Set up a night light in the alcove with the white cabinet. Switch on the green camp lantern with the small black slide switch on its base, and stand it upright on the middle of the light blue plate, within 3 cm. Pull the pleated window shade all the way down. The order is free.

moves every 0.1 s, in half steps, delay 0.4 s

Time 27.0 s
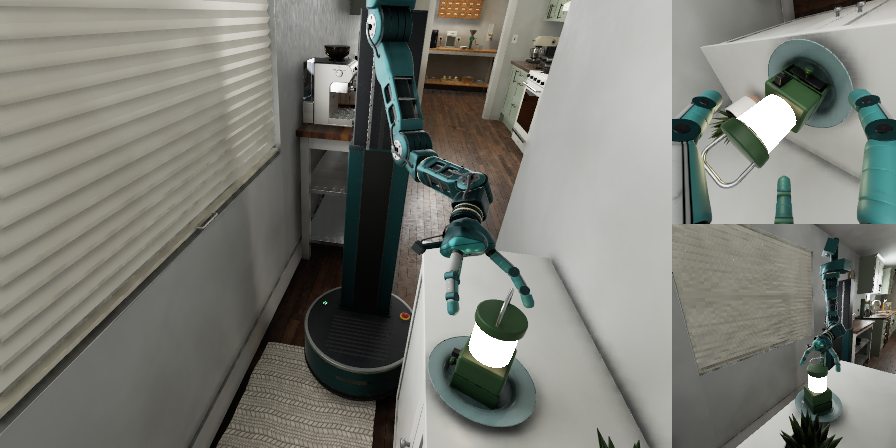C531 R570616379512571430576539552148t500417653i573542652m428542652e552587492

hold
hold
hold
hold
hold
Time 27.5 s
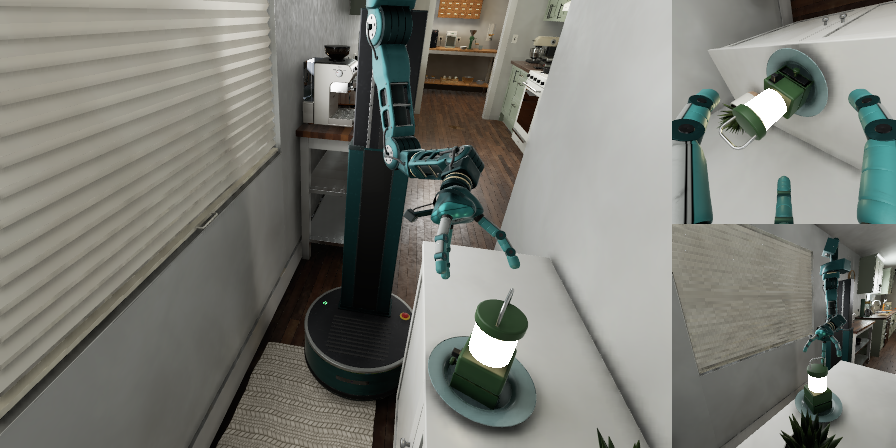C531 R568608390512571430576539552148t500415653i573542652m427542652e550590499

hold
hold
hold
hold
hold
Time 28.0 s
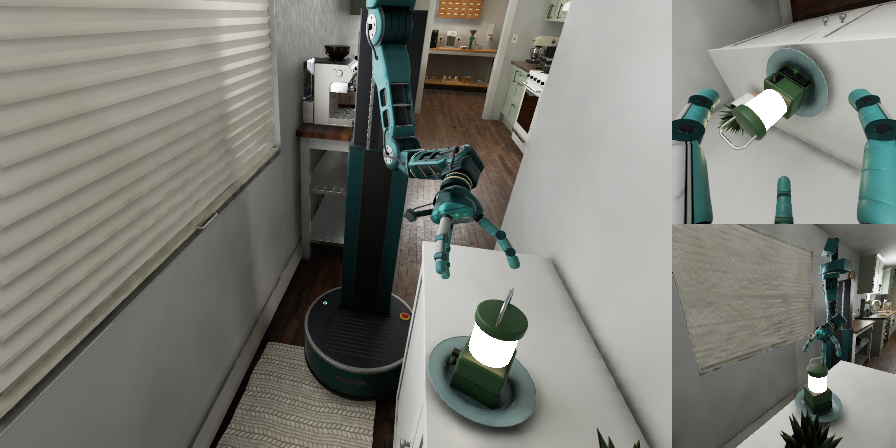C531 R568608390512571430576539552148t500415653i573542652m427542652e550590499

hold
hold
hold
hold
hold
